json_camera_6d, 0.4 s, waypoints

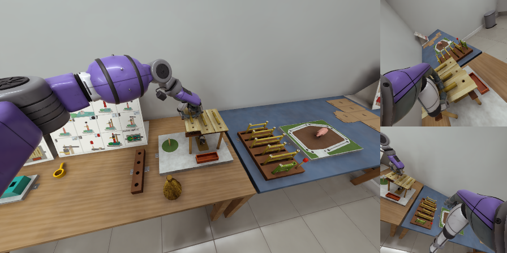R 401 -28 138, 0 71 71, 0 -70 71, 96, tips 15 -12 123, 21 106 124, 4 106 125, -13 107 122. L 4 -35 536, 0 71 71, -98 14 -14, 1, tips 18 -34 106, 19 -56 108, 7 -45 64, -10 -42 57. Base. Head 0 45. Camera 549, 0 -71 -70
{"right": {"position": [0.401, -0.028, 0.138], "rotation": [-1.000, -0.003, -0.001, 0.001, -0.705, 0.709], "gripper": 0.096, "thumb": [0.015, -0.012, 0.123], "index": [0.021, 0.106, 0.124], "middle": [0.004, 0.106, 0.125], "ring": [-0.013, 0.107, 0.122]}, "left": {"position": [0.004, -0.035, 0.536], "rotation": [0.197, 0.692, -0.695, -0.980, 0.136, -0.142], "gripper": 0.001, "thumb": [0.018, -0.034, 0.106], "index": [0.019, -0.056, 0.108], "middle": [0.007, -0.045, 0.064], "ring": [-0.010, -0.042, 0.057]}, "base": [0.000, 0.000, 0.000], "head": [0.001, 0.780]}

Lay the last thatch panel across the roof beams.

{"right": {"position": [0.401, -0.027, 0.140], "rotation": [-1.000, -0.001, 0.000, 0.001, -0.703, 0.711], "gripper": 0.096, "thumb": [0.015, -0.012, 0.123], "index": [0.021, 0.106, 0.124], "middle": [0.004, 0.106, 0.125], "ring": [-0.013, 0.107, 0.122]}, "left": {"position": [0.004, -0.031, 0.541], "rotation": [0.222, 0.688, -0.691, -0.975, 0.163, -0.152], "gripper": 0.000, "thumb": [0.018, -0.037, 0.104], "index": [0.020, -0.053, 0.106], "middle": [0.007, -0.045, 0.064], "ring": [-0.010, -0.041, 0.058]}, "base": [0.000, 0.000, 0.000], "head": [0.001, 0.780]}
